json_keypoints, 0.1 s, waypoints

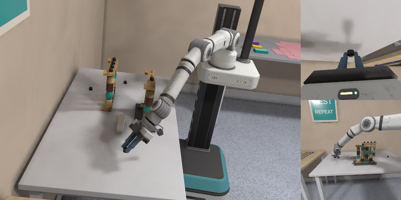R 790 -442 71, 39 -54 -74, 81 59 0, 21. Base. Camera 1951 -324 916, -89 -3 -46, -10 99 12
{"arm": {"points": [742.6, -376.3, 160.3, 773.3, -453.5, 71.3, 806.3, -429.5, 71.3]}, "base": [0.0, 0.0, 0.000]}

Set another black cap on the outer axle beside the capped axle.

{"arm": {"points": [691.4, -364.0, 243.9, 719.2, -437.2, 152.5, 736.7, -427.6, 152.2]}, "base": [0.3, 0.0, 0.000]}
